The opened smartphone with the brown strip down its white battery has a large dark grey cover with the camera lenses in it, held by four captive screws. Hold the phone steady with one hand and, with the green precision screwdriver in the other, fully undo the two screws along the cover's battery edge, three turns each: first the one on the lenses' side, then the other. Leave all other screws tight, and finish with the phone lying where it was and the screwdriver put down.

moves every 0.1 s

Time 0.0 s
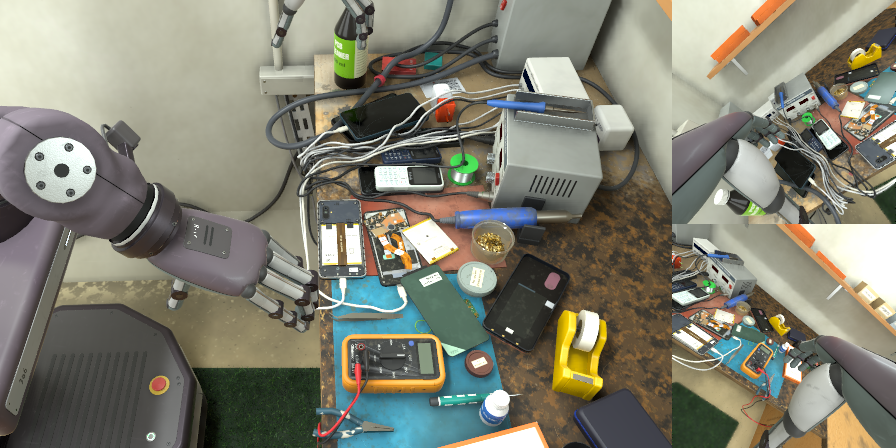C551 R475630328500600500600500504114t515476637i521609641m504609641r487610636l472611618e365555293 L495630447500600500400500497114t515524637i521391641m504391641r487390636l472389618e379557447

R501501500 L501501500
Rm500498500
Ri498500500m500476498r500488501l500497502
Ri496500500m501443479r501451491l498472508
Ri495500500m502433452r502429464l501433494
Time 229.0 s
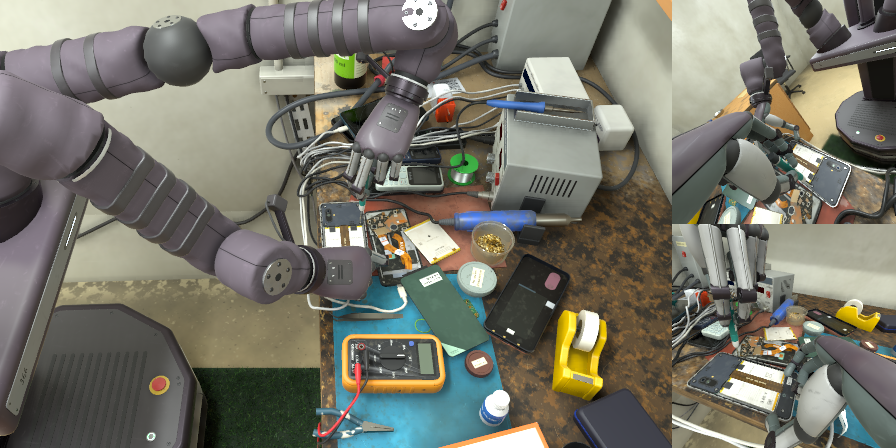C551 R504689379499587550600498504036t515506629i515578630m507535580r491532570l478532563e419575342 L513667404489599491546513588003t515467639i524451640m507447641r491471561l478467554e445624429

L503501499
L503503500
L503504500
L503505500
hold
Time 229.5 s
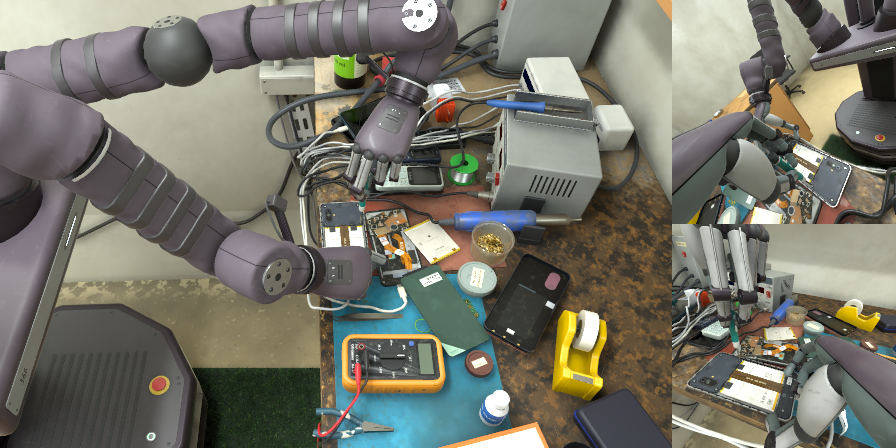C551 R504689379499587550600498504036t515506629i515578630m507535580r491532570l478532563e419574342 L513667404489599491546513588003t515467639i524451640m507447641r491471561l478467554e445624429

Ri500501500
hold
hold
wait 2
Ri499500501 L503503500500497500500
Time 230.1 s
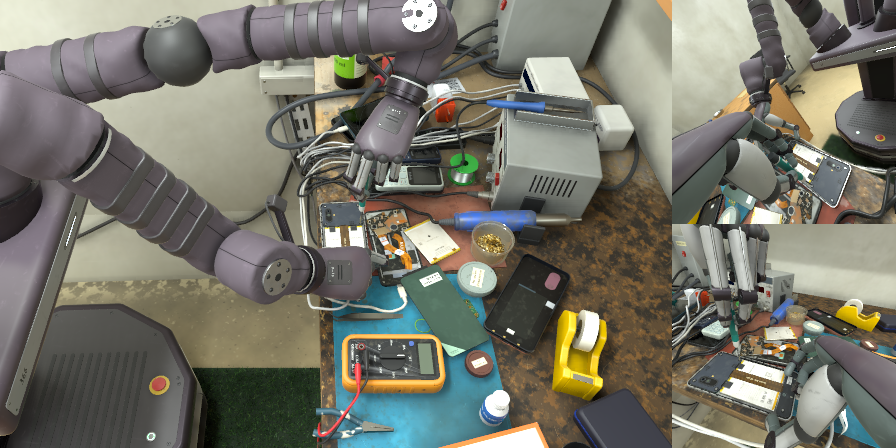C551 R504689379499587550600499504036t515506629i515579630m507535580r491532570l478532563e419575342 L513668404489599491546513588003t515467639i524451640m507447641r491471561l478467554e445624429

L503503501500492500500
L502504501501487500500
L501503500501484501500
L501503500500483501500
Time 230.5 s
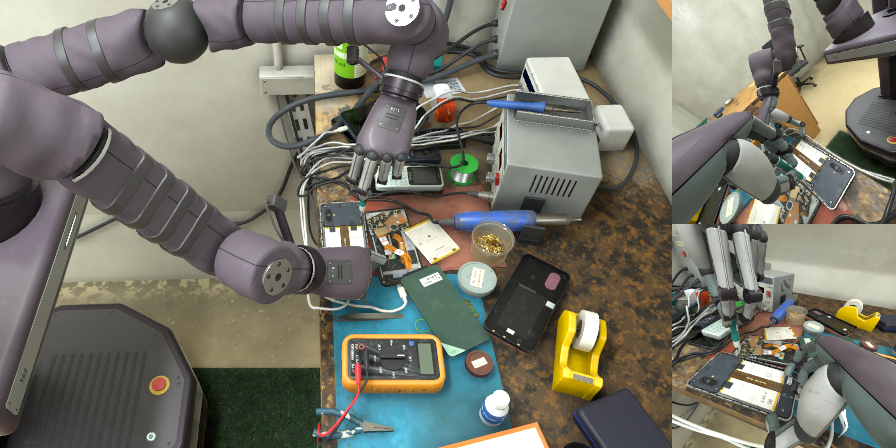C551 R504689379499587550600499504036t515506629i515579630m507535580r491532570l478532563e419575342 L513668404490599490532512594003t515467639i524451640m507447641r491471561l478467554e442623443

L501503500500482501500
L500503501500480500500
L499503500501477500500
L500503500501475501500
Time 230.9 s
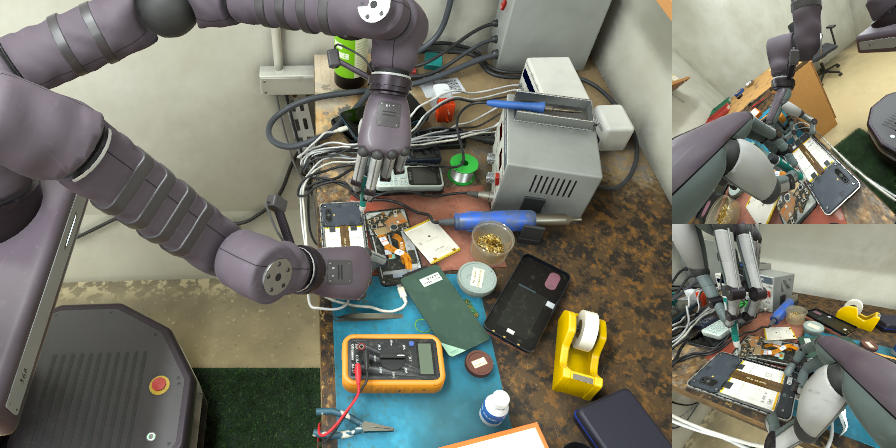C551 R504689379499587550600499504036t515506629i515578630m507535580r491532570l478532563e419575342 L513667404492599489507512599003t515467639i524451640m507447641r491471561l478467554e436621457

L500503500501474501500
L500504500501472501500
L499503500501470500500
L499503499501468500500
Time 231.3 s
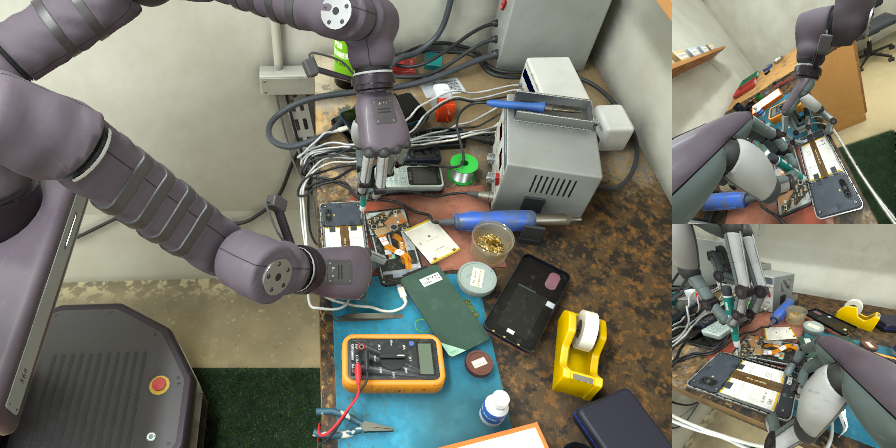C551 R504689379499587550600499504036t515506629i515578630m507535580r491532570l478532563e419575342 L513667404495599488472510596003t515467639i524451640m507447641r491471561l478467554e428614467

L498503499501466500500
L499504499501466501500
Ri500500501 L499504500501468501500
L499503499501471500500
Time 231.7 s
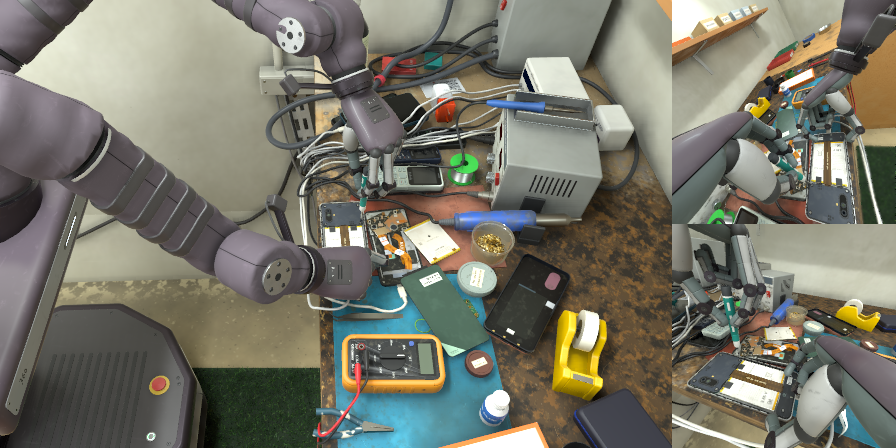C551 R504689379499587550600499504036t515506629i515578630m507535580r491532570l478532563e419575342 L513668403499599489436508577003t515467639i524451640m507447641r491471561l478467554e419599470

L499503499501475500500
L500503499501479500500
Ri499500501 L501503499501481501500
L501503499501483501500
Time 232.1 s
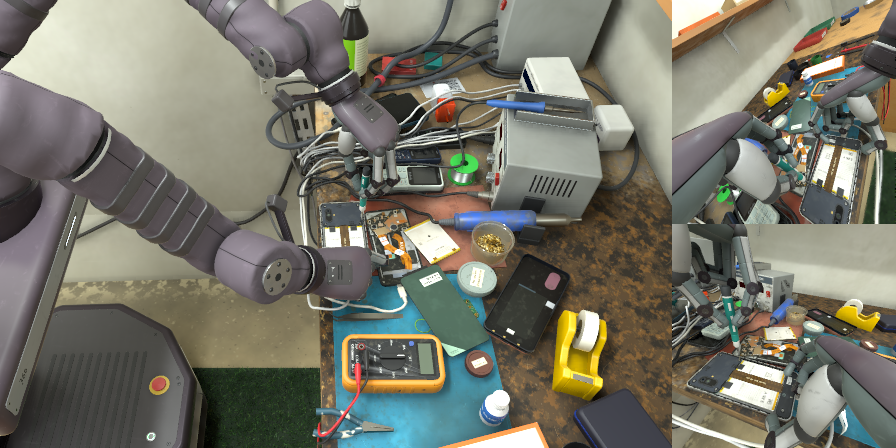C551 R504689379499587550600499504036t515506629i515578630m507535580r491532570l478532563e419575342 L512668403502599490418507557003t515467639i524451640m507447641r491471561l478467554e414585462

L500504499501484500500
L500504500501485500500
L500503500501486500500
L501503500501486501500
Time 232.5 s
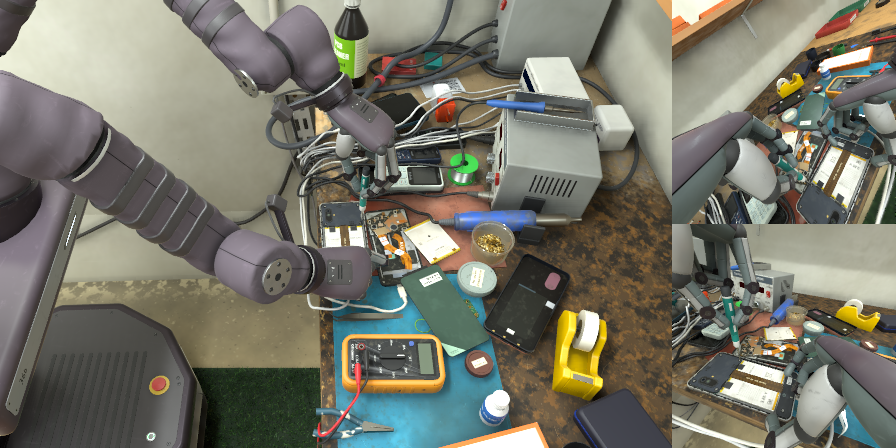C551 R504689379499587550600499504036t515506629i515578630m507535580r491532570l478532563e419575342 L512668403504600491409507541003t515467639i524451640m507447641r491471561l478467554e411576452

L501503499501487501500
L501503499501486501500
L500503499501486500500
L500503499501486500500
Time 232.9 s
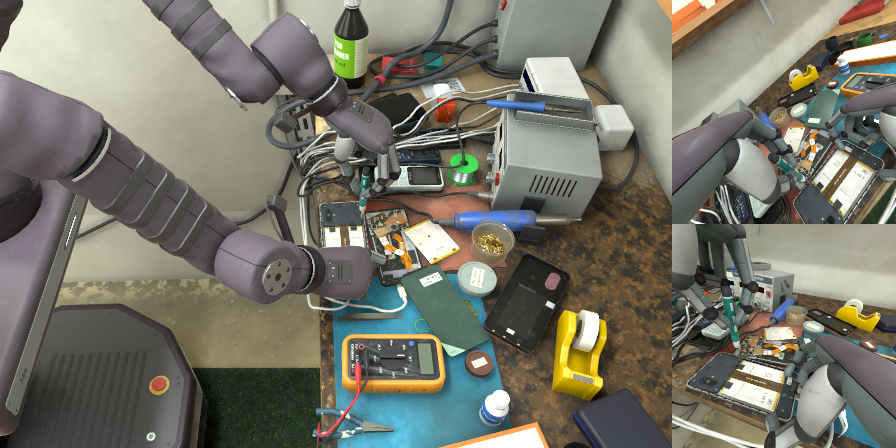C551 R504689379499587550600499504036t515506629i515578630m507535580r491532570l478532563e419575342 L512668403505600492403507525003t515467639i524451640m507447640r491471561l478467554e409569439

L500503499501487500500
L501503500501487501500
L501503500501486501500
L502503500501485501500
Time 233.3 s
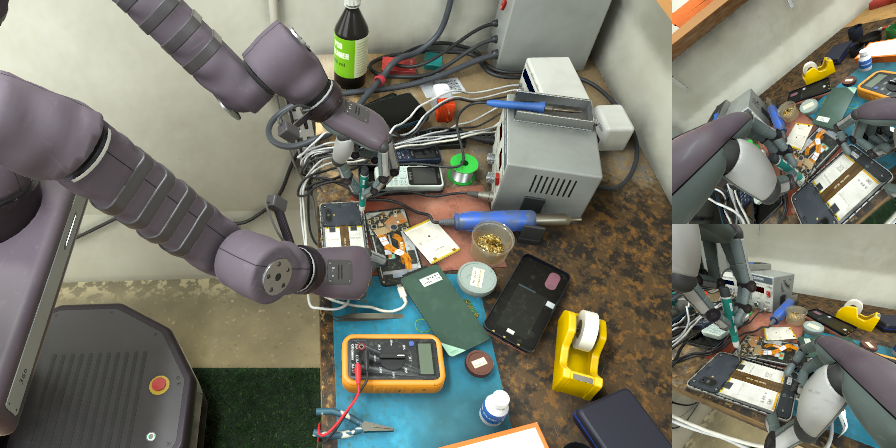C551 R504689379499587550600499504036t515506629i515578630m507535580r491532570l478532563e419575342 L512668403505600493401506508003t515467639i524451640m507447640r491471561l478467554e407565423

L502503499501484501500
L502502499502481501500
L502502499502477501500
L502502498502479501500
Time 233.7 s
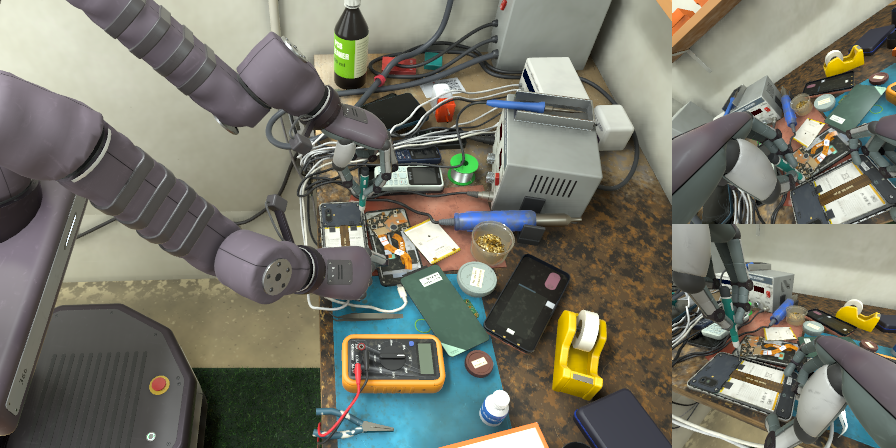C551 R504689379499587550600499504036t515506629i515578630m507535580r491532570l478532563e419575342 L512667403506600495401505484003t515467639i524451640m507446641r491471561l478467554e405565407

L501502499501486500500
L501503499501494500500
L501503499
Ri500501500
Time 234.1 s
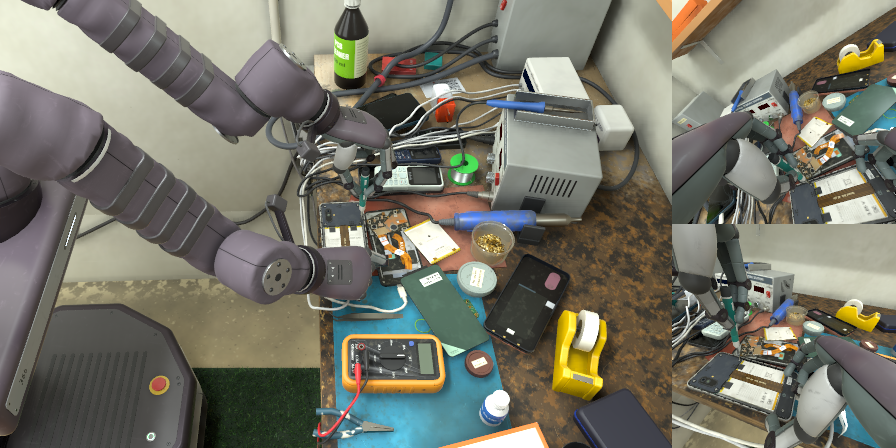C551 R504689379499587550600499504036t515506629i515578630m507535580r491532570l478532563e419575342 L512667403507600497403506475003t515467639i524451640m507446641r491471561l478467554e405566400

hold
L501500500
Ri499501500 L501496500
L500493499501507499500
L498490498502518497500
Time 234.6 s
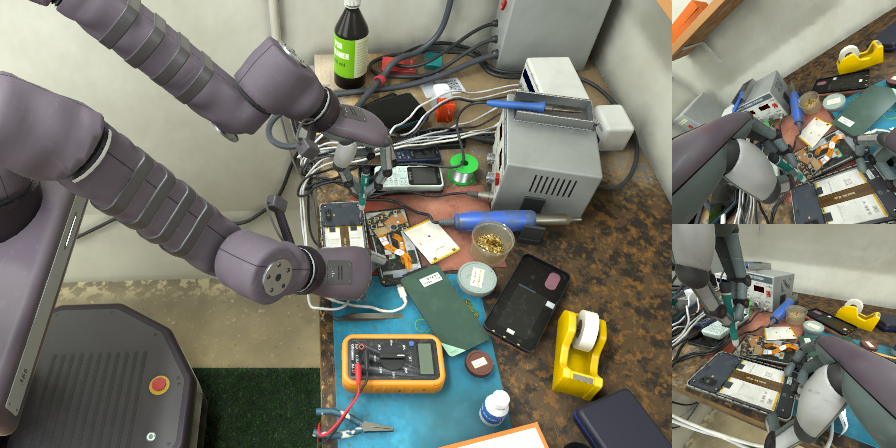C551 R504689379499587550600499504036t515506629i515579629m507535580r491532570l478532563e419575342 L512666403507600497403506477003t515467639i524451640m507447641r491471561l478467554e404565402

L497491498502525497500
Ri499500501 L499495500501525498500
L501500501500521500500
L501501501500519500500
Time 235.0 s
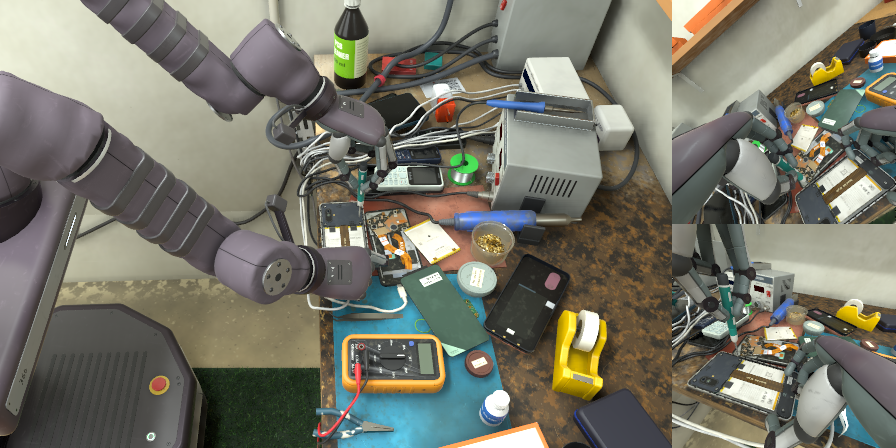C551 R504689379499587550600499504036t515506629i515579630m507535580r491532570l478532563e419575342 L511664402508600497401508507003t515467639i524451640m507447641r491471561l478467554e403563414

Ri499500501 L502499501499517500500
L502499501499516500500
L503498502499515500500
L502499501500515500500
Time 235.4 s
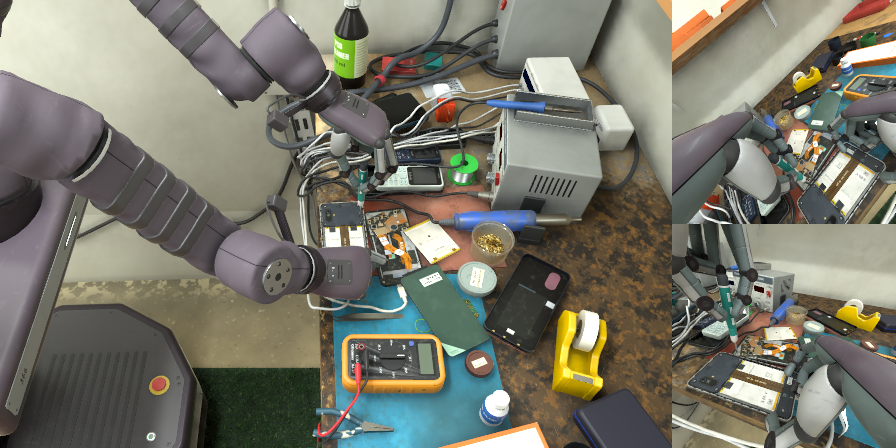C551 R504689380499587550600499504036t515506629i515578630m507535580r491532570l478532563e419575342 L511664403507600495404508527003t515467639i524451640m507447641r491471561l478467554e406566436

Ri500500501 L501500500500518500500e504517543
L501501500499521500500
L501501500499524500500e508526543
Ri499500501 L502500501499528500500
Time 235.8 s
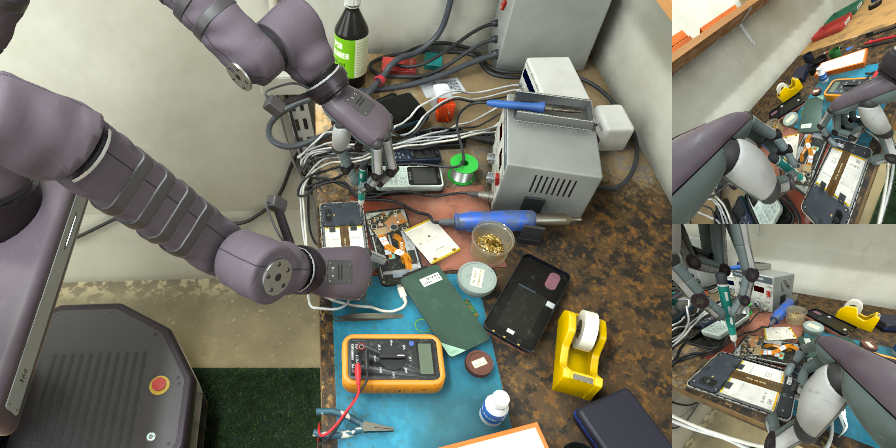C551 R504689379499587550600499504036t515506629i515578630m507535580r491532570l478532563e419575342 L511664403506600493413509549003t515467639i524451640m507447641r491471561l478467554e409574452

L502500499500532500500
L503500500500541501500
L504500501499550501500
L504500503498558501500
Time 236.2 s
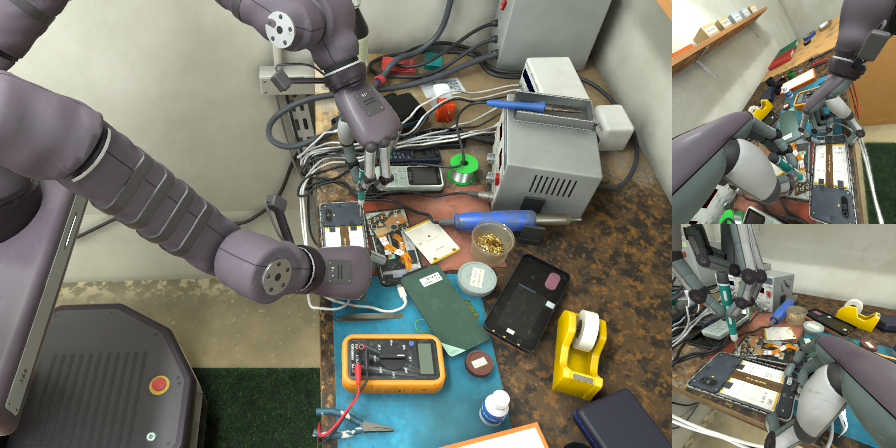C551 R504689379499587550600498504036t515506629i515578630m507535580r491532570l478532563e419575342 L512663403502600492446508584003t515467639i524451640m507447641r491471561l478467554e417593467

L504502503498561500500
L503505500499557500500
Ri500501501 L503508498500549501500
L503509497501541501500
